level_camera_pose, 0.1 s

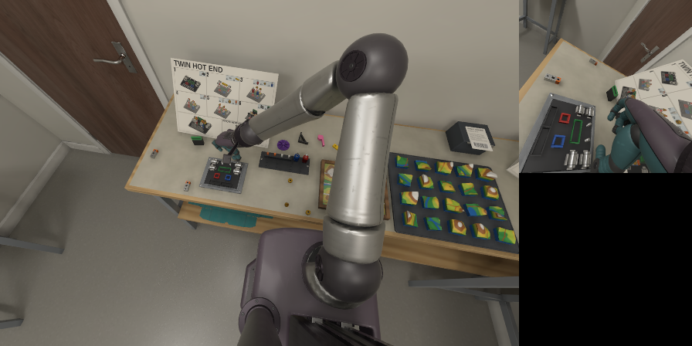R -121 706 452, 0 100 2, -84 -1 54, 30, tips 16 16 109, 16 79 111, 6 43 74, -10 40 66, -21 40 59. Base. Camera 790, 0 88 47, 100 0 0
R470676363500600502416499554030t500500500i500500500m500500500r500500500l500500500 B500500500

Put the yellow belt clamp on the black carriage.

R484677365501600503428499570017t501510498i502490497m500500499
